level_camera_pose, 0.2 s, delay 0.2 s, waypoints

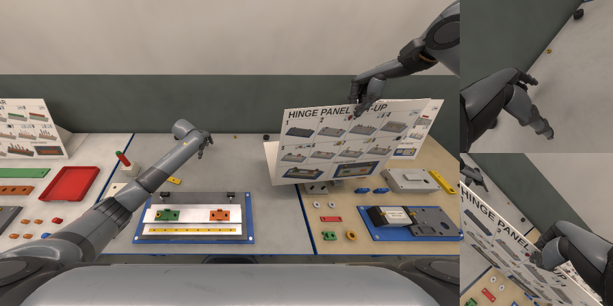R 361 272 366, 2 96 -28, -22 28 94, 0, tips 17 38 123, 24 52 125, 6 50 122, -13 47 121. L -127 611 507, -2 100 -7, -34 -7 -94, 69, tips 17 13 122, 29 -102 125, 6 -43 74, -13 -40 67. Base. Head 0 52. Camera 665, 0 79 61, 100 0 0
R590568342502596472478528594000t500500500i500500500m500500500r500500500 L468653377498600493466493406069t500500500i500500500m500500500r500500500 B500500500 E500500

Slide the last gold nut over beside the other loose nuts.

R590568342502596473478527594000t505530485i498481491m500497499r500496498 L480653383498600493472493404069t500499501i500498499
